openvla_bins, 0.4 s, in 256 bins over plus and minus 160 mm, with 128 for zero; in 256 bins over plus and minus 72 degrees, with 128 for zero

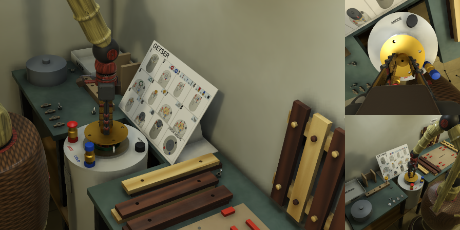R -224 35 1570, -7 85 53, 15 53 -83, 36. Base. Camera 986, 7 -84 -54

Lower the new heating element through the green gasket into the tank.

127 131 130 128 128 128 51 128 128 128
